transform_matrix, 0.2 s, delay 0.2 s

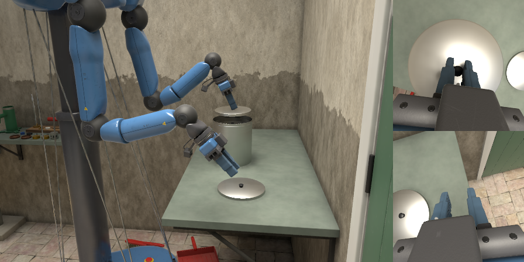R 529 -253 170, 67 -6 -74, -8 -100 0, 30. L 498 274 261, 40 8 -91, 17 -99 -1, 17. Base. Camera 589 -1239 584, -17 95 -28, 99 16 -3
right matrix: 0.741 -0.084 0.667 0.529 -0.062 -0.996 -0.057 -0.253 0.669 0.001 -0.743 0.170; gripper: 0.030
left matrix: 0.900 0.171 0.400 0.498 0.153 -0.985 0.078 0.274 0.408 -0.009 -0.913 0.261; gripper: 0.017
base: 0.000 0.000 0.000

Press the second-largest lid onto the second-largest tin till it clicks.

right matrix: 0.740 -0.084 0.667 0.529 -0.062 -0.996 -0.057 -0.253 0.669 0.001 -0.743 0.170
left matrix: 0.901 0.170 0.399 0.495 0.153 -0.986 0.073 0.266 0.406 -0.004 -0.914 0.247; gripper: 0.000
